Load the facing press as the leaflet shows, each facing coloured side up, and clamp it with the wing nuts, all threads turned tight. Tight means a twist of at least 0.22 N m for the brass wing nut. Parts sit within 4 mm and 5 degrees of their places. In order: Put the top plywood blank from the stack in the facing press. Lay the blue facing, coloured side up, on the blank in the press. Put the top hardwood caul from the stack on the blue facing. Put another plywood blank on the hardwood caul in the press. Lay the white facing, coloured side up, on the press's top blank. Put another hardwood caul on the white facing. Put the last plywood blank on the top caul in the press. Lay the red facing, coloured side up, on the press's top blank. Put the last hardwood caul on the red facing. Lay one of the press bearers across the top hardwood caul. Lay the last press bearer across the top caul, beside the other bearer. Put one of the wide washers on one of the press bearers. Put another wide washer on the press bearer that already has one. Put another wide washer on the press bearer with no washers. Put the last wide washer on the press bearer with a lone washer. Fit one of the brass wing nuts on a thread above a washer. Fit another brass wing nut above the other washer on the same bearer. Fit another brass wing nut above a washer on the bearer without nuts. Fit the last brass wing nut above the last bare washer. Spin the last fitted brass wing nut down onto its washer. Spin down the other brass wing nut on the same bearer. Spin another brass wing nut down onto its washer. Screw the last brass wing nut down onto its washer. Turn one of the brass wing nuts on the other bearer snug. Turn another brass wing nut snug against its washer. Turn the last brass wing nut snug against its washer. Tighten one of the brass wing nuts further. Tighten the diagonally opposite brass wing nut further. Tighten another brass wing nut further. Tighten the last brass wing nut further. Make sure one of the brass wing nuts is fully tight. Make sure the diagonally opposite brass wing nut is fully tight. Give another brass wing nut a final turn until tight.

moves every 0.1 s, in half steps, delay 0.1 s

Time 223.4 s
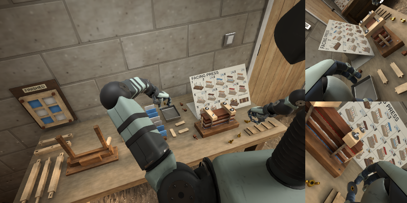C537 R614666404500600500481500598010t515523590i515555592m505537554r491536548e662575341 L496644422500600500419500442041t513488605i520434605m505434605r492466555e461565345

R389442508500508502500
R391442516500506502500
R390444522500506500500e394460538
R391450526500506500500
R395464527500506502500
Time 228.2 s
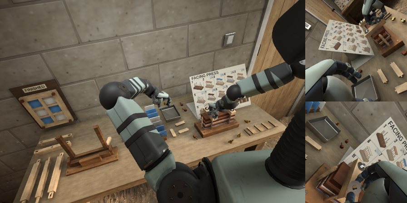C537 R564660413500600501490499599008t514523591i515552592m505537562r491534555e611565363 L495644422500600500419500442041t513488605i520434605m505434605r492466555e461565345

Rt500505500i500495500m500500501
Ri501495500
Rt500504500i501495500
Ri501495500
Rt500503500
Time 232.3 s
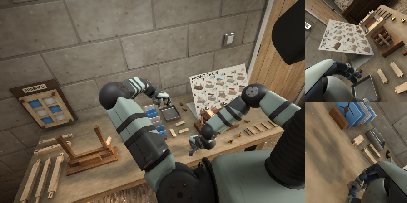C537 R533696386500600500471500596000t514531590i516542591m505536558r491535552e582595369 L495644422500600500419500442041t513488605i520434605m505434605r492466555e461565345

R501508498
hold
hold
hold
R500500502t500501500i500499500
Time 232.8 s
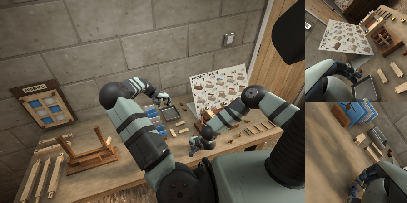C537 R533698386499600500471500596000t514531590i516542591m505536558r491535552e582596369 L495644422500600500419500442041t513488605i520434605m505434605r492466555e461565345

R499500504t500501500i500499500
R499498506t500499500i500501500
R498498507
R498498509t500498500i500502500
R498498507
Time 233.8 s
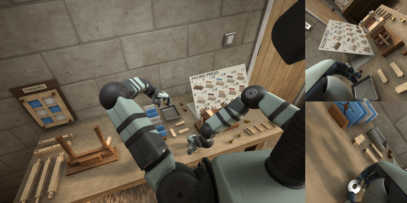C537 R531698389499600500471500596010t514522591i515553592m505536559r492534553e582597369 L495644422500600500419500442041t513488605i520434605m505434605r492466555e461565345

Rt500495500
Rt500497499
Rt500499499
Rt500501500
Rt500502500
Rt500501500i500498500
R500500500t500504500i500497500
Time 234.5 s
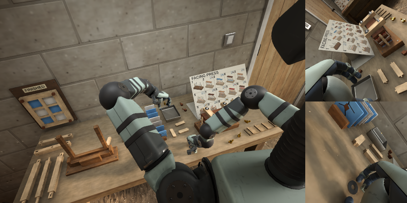C537 R531698389499600500471500596020t513516591i514561592m505536562r492534555e582597368 L495644422500600500419500442041t513488605i520434605m505434605r492466555e461565345

R499502504t500502499i500498499
R501504504t501505499i501496499m500500498r500500498e505514505
R502506500m500500497e509516504
Rr500500497e503514505
Rt500503500i500498500m500500497
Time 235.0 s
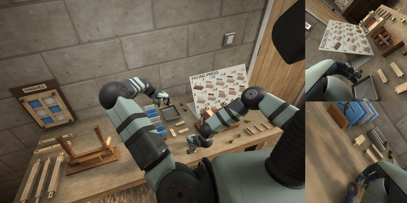C537 R531699390499600500471500596014t514520590i515557590m505536561r492534554e583598369 L495644422500600500419500442041t513488605i520434605m505434605r492466555e461565345

Rm500500497r500500498
Rr500500498
Ri500498500m500500498r500501498
Rt500502500i500497500m500501498
Rt500503500r500501499
Rr500501498
Rt501503500i501497500m500500499
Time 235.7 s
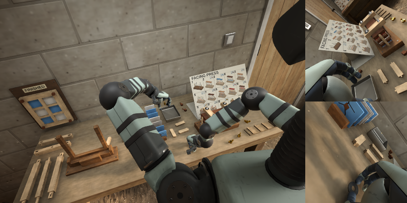C537 R531699390499600500471500596010t514523589i515555590m505537555r491535550e583599369 L495644422500600500419500442041t513488605i520434605m505434605r492466555e461565345

hold
hold
R501498498
R501492498
R501484498
R501478498t500504499i500496499
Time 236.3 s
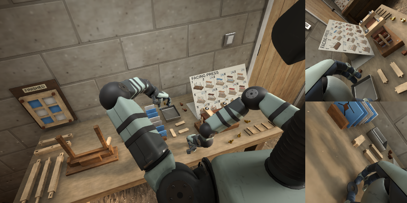C537 R531698390499600500471500596009t515524590i515554591m505537555r491536548e583598369 L495644422500600500419500442041t513488605i520434605m505434605r492466555e461565345

R504466499
R509454502
R521434509t500505498
R531416517
R545404526e561430498
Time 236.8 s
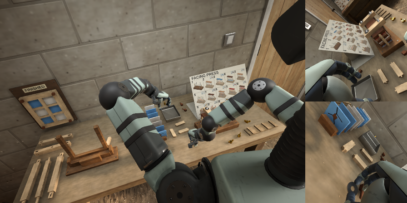C537 R533686392499600500471500596009t514524591i515554592m505537555r491536548e586590369 L495644422500600500419500442041t513488605i520434605m505434605r492466555e461565345

R556402534500502500500e575432494
R565404540e584436488
R570408543e586444483
R572412544
R573420546
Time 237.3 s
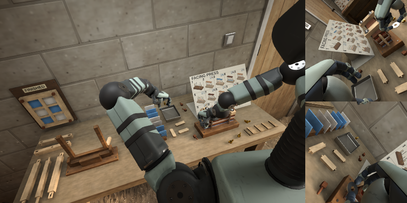C537 R549661402499600500472500596009t514524590i515554592m505537555r491536548e606571367 L495644422500600500419500442041t513488605i520434605m505434605r492466555e461565345

R570438543
R560460537500502500500
R546492528
R529518520
R514532509
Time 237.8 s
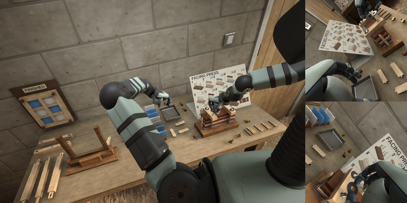C537 R564651413499600499473500596009t514524590i515554592m505537555r491536548e623565362 L495644422500600500419500442041t513488605i520434605m505434605r492466555e461565345

R505532503
R501520498
R501506496
R501500496
hold
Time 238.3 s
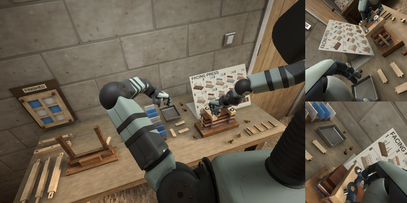C537 R565656413499600500473500596009t514524590i515554592m505537555r491536548e624569363 L495644422500600500419500442041t513488605i520434605m505434605r492466555e461565345

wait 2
R503500497
R503502497
R504506499
R502508500
R502508501
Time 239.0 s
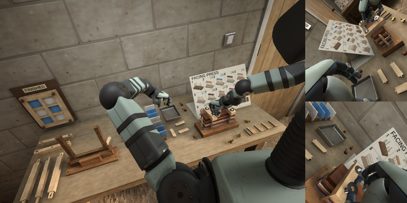C537 R565657414499600500473500596009t514524590i515554592m505537555r491536548e624569364 L495644422500600500419500442041t513488605i520434605m505434605r492466555e461565345

R502508500
R501508498
R501514498
R500516500
hold
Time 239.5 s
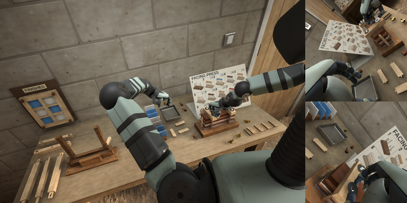C537 R565660414499600500473500596009t514524590i515554592m505537555r491536548e623571365 L495644422500600500419500442041t513488605i520434605m505434605r492466555e461565345

R501502498
hold
hold
hold
R501498498t500503499
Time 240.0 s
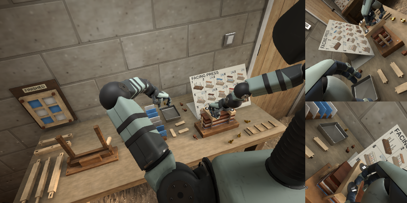C537 R565661414499600500473500596009t514524590i515554592m505537555r491536548e623572365 L495644422500600500419500442041t513488605i520434605m505434605r492466555e461565345

R501496498t500501500i500499500
Rt500499500i500501500
R501496498
R501488498t500498500i500502500
R501478498t500497500i500504500m500499503r500499503
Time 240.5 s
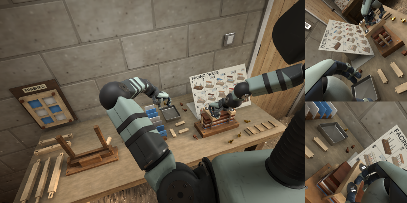C537 R565661414499600500473500596010t514523591i515555592m505537555r491536548e623571365 L495644422500600500419500442041t513488605i520434605m505434605r492466555e461565345

R501470498t500498500i499503500m500500505r500499504
R501468498m500500505r500499505
R501478498m500500505r500499504
Rr500499503
hold
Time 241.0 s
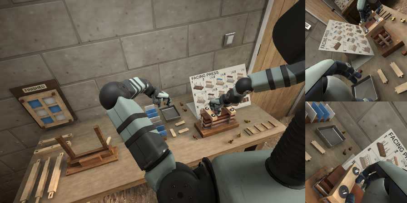C537 R565654414499600500473500596014t514521591i514558592m505537561r492534554e624567363 L495644422500600500419500442041t513488605i520434605m505434605r492466555e461565345

Rr500500501
hold
R501498498
hold
hold
R500498498
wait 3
Rt500499501i500501502m500500501
Rt501495507i500508508m499501510
Rt500484513i502519513m499509527
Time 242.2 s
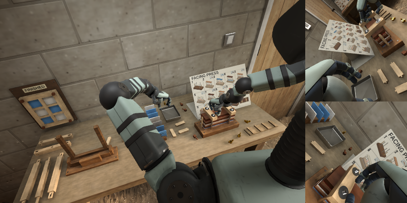C537 R565654414499600500473500596015t514520591i514559593m505536563r492534555e624567363 L495644422500600500419500442041t513488605i520434605m505434605r492466555e461565345

Rt500475512i502526510m499533539
Rt499476506i504522504m501550532
Rt499485500i503509500m501537516
Rt499492498i504503499m501522501
Rm500511499
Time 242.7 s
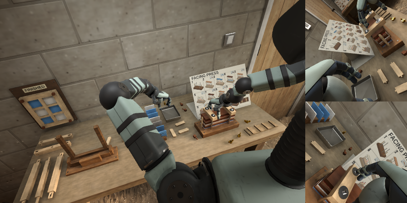C537 R565654414499600500473500596079t514492604i518586605m505581606r492534555e624567363 L495644422500600500419500442041t513488605i520434605m505434605r492466555e461565345

Ri502504499
Rm500504500
R501496498t500507502i500501500m500498500
R503482495t500511502i500495501m500493500
R506466492t500513501i500491501m500490500e514490490
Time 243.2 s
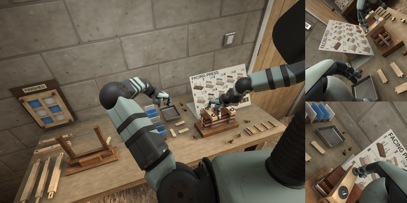C537 R565654414499600500473500596080t513492604i520588605m505588605r492534555e624567363 L495644422500600500419500442041t513488605i520434605m505434605r492466555e461565345

R518458481t500512500i500490500m500489500
R530460470500498500500t500510499i500490499m500489500
R543478459500496500500t499510500i500490500m500489500
R556502449500496500500t499509500i500490500m500489500
R559528447500494500500t500507500i500490500m500489500
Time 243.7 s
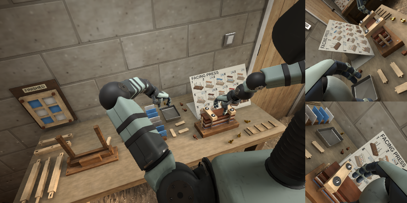C537 R572646407499600500471500596049t513510604i520571605m505571605r492534555e632563357 L495644422500600500419500442041t513488605i520434605m505434605r492466555e461565345

R557546447500494498500t500505500i500489500m500490500
R548560453500494498500t500503500i500495500m500495500
R537570464500494500500t500503500i500496500m500496500
R528590473500494500500t500503500
R523606478t500501500m500499500e526578521
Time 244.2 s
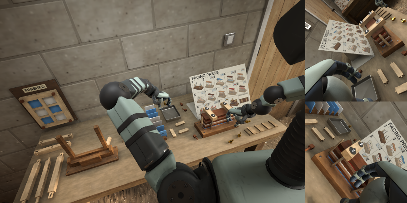C537 R585661396499600500466500594031t512517604i520560605m505560605r492534555e646570354 L495644422500600500419500442041t513488605i520434605m505434605r492466555e461565345

R515608484500496500500t501505499i500496499m500497499r500500499e512586526
R508598490t500502500i500499500m501500500r500500501e502576524
R503574495t500503500i500499500m500499500r500500501e500558516
R501550498t500499500i500502500m500501500
R500524498t500499500m500501500
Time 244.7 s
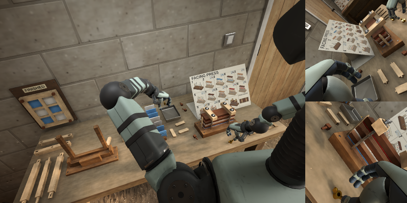C537 R588686393500600500464500593025t513520604i520558605m505558605r492534556e649588359 L495644422500600500419500442041t513488605i520434605m505434605r492466555e461565345

Ri500501500
hold
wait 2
R502508500500502500500
R504520499
R504528499500502500500
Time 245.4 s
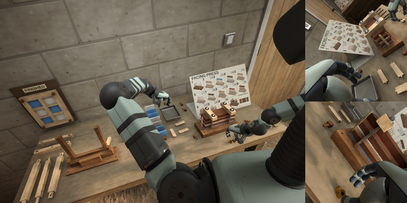C537 R588688393500600500464500593027t513519604i520559605m505559605r492534556e649591360 L495644422500600500419500442041t513488605i520434605m505434605r492466555e461565345

R502530500
R500524500
R500516498
R500508498
hold
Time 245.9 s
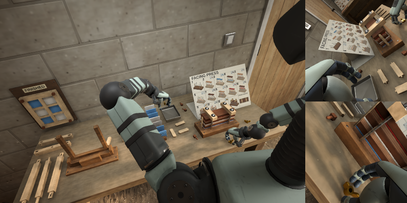C537 R588695393500600500465500594027t513519604i520559605m505559605r492534556e648596361 L495644422500600500419500442041t513488605i520434605m505434605r492466555e461565345

hold
hold
Rt500503500i500497500m500497500
Rt500504500i500495500m500496500
Rm500496500
R501502498t501504500i500495500m500496500
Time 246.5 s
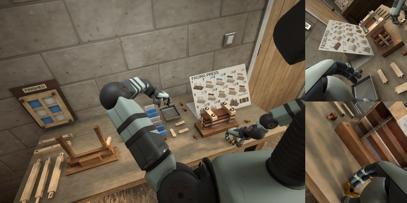C537 R588695393500600500465500594024t512520604i520557605m505557605r492534556e647596361 L495644422500600500419500442041t513488605i520434605m505434605r492466555e461565345

Rt501505500i500495500m500496500
Ri500495500m500496500
Rt500506500i500495500m500495500
Rt500506500i500495500m500496500
Rt500506500i500495500m500495500
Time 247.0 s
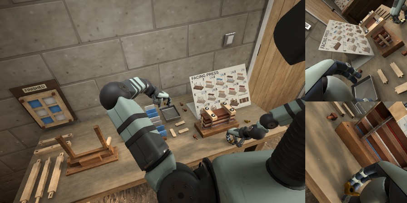C537 R588695393500600500465500594015t512522605i520549605m505551605r492534556e648596361 L495644422500600500419500442041t513488605i520434605m505434605r492466555e461565345

Rt500507500i500494500m500495500
Rt501503499i500499499m500499500
Rt501509497i499497498m500498498r500500499
Rt502515495i498496497m499496497r500500497
Rt502518494i498494497m499494497
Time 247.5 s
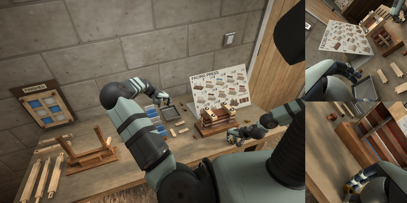C537 R588695393500600500465500594010t512524605i520546605m506547605r492534556e648596361 L495644422500600500419500442041t513488605i520434605m505434605r492466555e461565345

hold
Rt502515495r500500498
Ri499493498r500500498
Rt501514496r500500498
hold
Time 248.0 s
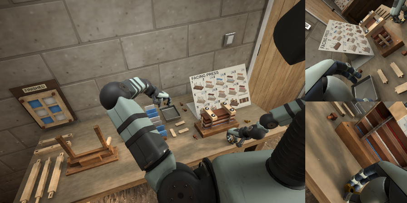C537 R588695393500600500465500594008t512526604i520546605m505548605r492534552e648596361 L495644422500600500419500442041t513488605i520434605m505434605r492466555e461565345

R501492498r500500498
R501474498
R500446498
R500422500m500493497r500501498
R500408502502498500500e509440479
